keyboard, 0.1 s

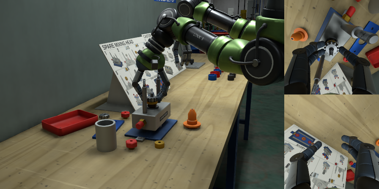R 161 190 1229, 0 100 -1, 34 -1 -94, 51, tips 0 -35 145, 12 33 147, -12 33 147. L 24 250 895, 1 100 0, -100 1 -5, 34, tips 0 27 146, 12 -25 147, -12 -24 147. Base. Camera 365, -1 26 96, 100 3 0

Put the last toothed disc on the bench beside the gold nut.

L> r1 x16 thumb 0 -3 -1 index 0 2 0 middle 0 2 -1
